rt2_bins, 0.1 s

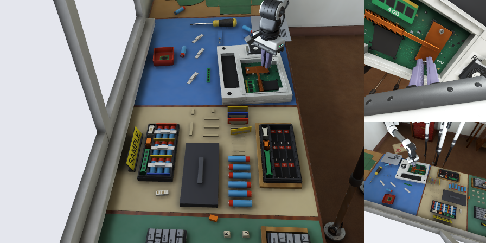R 547 230 814, 1 1 -100, 100 -8 1, 8. Base. Camera -135 1232 1679, 56 -46 -69, -69 -72 -8

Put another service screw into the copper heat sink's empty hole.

0 127 128 127 128 128 128 255 128 128 128
